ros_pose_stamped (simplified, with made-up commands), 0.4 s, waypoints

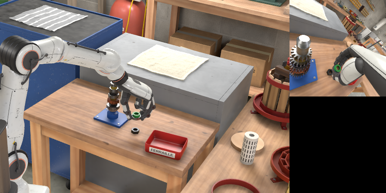R 532 -367 84, 0 0 -100, 43 -90 0, 29, tips 21 42 176, 34 92 177, 9 92 177, -15 61 79, -31 60 72. Camera -1147 -523 1088, 88 7 -48, 11 -99 7
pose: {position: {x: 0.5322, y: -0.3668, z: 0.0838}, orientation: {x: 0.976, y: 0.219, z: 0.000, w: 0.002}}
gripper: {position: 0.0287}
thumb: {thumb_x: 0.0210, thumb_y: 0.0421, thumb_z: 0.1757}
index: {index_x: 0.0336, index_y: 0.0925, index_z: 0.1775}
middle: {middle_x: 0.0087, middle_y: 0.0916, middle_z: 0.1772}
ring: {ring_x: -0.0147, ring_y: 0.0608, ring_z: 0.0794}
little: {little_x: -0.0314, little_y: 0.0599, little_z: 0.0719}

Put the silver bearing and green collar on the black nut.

pose: {position: {x: 0.5325, y: -0.3660, z: 0.0325}, orientation: {x: 0.976, y: 0.219, z: 0.001, w: 0.003}}
gripper: {position: 0.0141}
thumb: {thumb_x: 0.0220, thumb_y: 0.0558, thumb_z: 0.1718}
index: {index_x: 0.0327, index_y: 0.0854, index_z: 0.1754}
middle: {middle_x: 0.0087, middle_y: 0.0846, middle_z: 0.1742}
ring: {ring_x: -0.0143, ring_y: 0.0606, ring_z: 0.0791}
little: {little_x: -0.0307, little_y: 0.0599, little_z: 0.0717}
